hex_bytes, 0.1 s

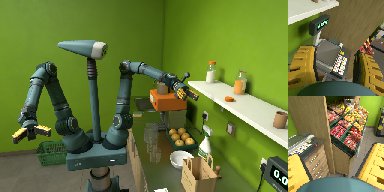R -475 444 711, 59 7 -81, -80 -8 -59, 87. L 248 333 931, 42 24 -88, -87 -19 -46, 60. Camera 1808, 0 33 94, 100 -1 0

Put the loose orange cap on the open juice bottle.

80080080080080080000A85475184896184580352F
